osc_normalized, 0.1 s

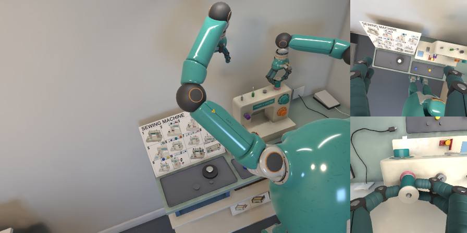R 527 -173 312, 0 1 -100, 0 100 1, 22, tips 0 -21 129, 12 17 130, -12 19 130. L 424 230 601, 27 6 -96, 14 -99 -2, 126, tips 0 75 145, 12 -74 147, -12 -74 147. Base. Camera -406 562 1136, 75 -12 -65, -30 -94 -17

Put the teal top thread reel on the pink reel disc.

[0.000, 0.000, -0.009, 0.000, 0.000, 0.000, 0.87, 0.000, 0.000, 0.000, 0.000, 0.000, 0.000, 0.000, 0.000, 0.000, 0.000, 0.000, 0.000, 0.000, 0.000, 0.000, -1.00, 0.000, 0.000, 0.000, 0.000, 0.000, 0.000, 0.000, 0.000, 0.000, 0.000, 0.000, 0.000]
